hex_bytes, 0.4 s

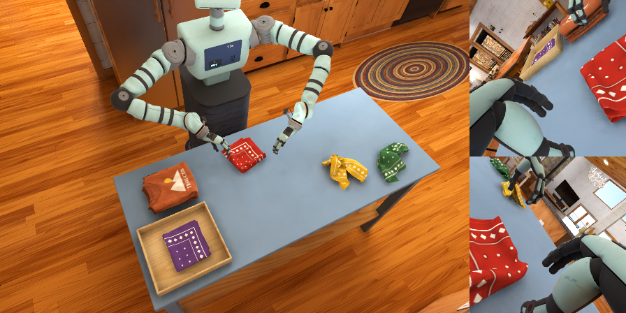R -23 1166 831, 33 93 -18, 82 -37 -44, 49, tips 12 8 105, 18 70 105, 3 70 105. L 237 1157 847, -13 98 -16, 61 21 76, 50, tips 13 -8 105, 18 -71 105, 3 -71 105. Base. Camera 2098, 2 82 57, 100 -3 0

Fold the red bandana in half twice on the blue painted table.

80B7FB7F47FD7FD7FF62E8008008008008008008008008008058097F78077FE7FB6078008008008008008008008008005147B6800
